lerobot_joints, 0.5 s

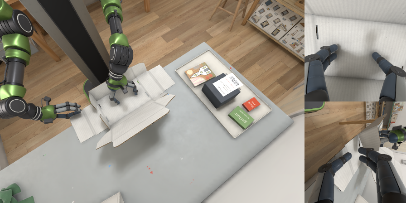R joints 28 -15 98 19 -86 -107, 370 -204 823, 23 83 -52, 7 52 85, 16, tips 0 -17 145, 12 16 147, -12 16 147. L joints -22 -7 94 35 -65 97, 441 27 800, 24 2 -97, -3 -100 -3, 84, tips 0 50 145, 12 -50 147, -12 -53 146. Torso joints 704. Base. Camera 799 -14 1497, -34 17 -92, 58 81 -6
{"right_j1.pos": 28.2, "right_j2.pos": -14.7, "right_j3.pos": 98.3, "right_j4.pos": 19.1, "right_j5.pos": -85.5, "right_j6.pos": -107.3, "right_grip.pos": 13, "right_thumb_x.pos": 0.0, "right_thumb_y.pos": -17.3, "right_thumb_z.pos": 145.4, "right_index_x.pos": 11.5, "right_index_y.pos": 15.6, "right_index_z.pos": 146.8, "right_middle_x.pos": -11.5, "right_middle_y.pos": 16.2, "right_middle_z.pos": 146.8, "left_j1.pos": -22.4, "left_j2.pos": -6.6, "left_j3.pos": 94.4, "left_j4.pos": 34.8, "left_j5.pos": -65.0, "left_j6.pos": 96.9, "left_grip.pos": 67, "left_thumb_x.pos": 0.0, "left_thumb_y.pos": 50.4, "left_thumb_z.pos": 144.9, "left_index_x.pos": 11.5, "left_index_y.pos": -49.7, "left_index_z.pos": 147.1, "left_middle_x.pos": -11.5, "left_middle_y.pos": -52.7, "left_middle_z.pos": 145.7, "t1.pos": 704.2, "forward.pos": 0.0, "left.pos": 0.0, "turn_left.pos": 0.0}

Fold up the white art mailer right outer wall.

{"right_j1.pos": 48.8, "right_j2.pos": -15.8, "right_j3.pos": 85.1, "right_j4.pos": 24.0, "right_j5.pos": -80.4, "right_j6.pos": -119.9, "right_grip.pos": 25, "right_thumb_x.pos": 0.0, "right_thumb_y.pos": -25.9, "right_thumb_z.pos": 145.4, "right_index_x.pos": 11.5, "right_index_y.pos": 25.4, "right_index_z.pos": 146.8, "right_middle_x.pos": -11.5, "right_middle_y.pos": 25.0, "right_middle_z.pos": 146.9, "left_j1.pos": -22.5, "left_j2.pos": -6.4, "left_j3.pos": 92.9, "left_j4.pos": 34.6, "left_j5.pos": -64.2, "left_j6.pos": 96.3, "left_grip.pos": 66, "left_thumb_x.pos": 0.0, "left_thumb_y.pos": 50.6, "left_thumb_z.pos": 145.8, "left_index_x.pos": 11.5, "left_index_y.pos": -49.5, "left_index_z.pos": 147.1, "left_middle_x.pos": -11.5, "left_middle_y.pos": -50.2, "left_middle_z.pos": 146.8, "t1.pos": 703.5, "forward.pos": 0.0, "left.pos": -0.1, "turn_left.pos": 0.0}
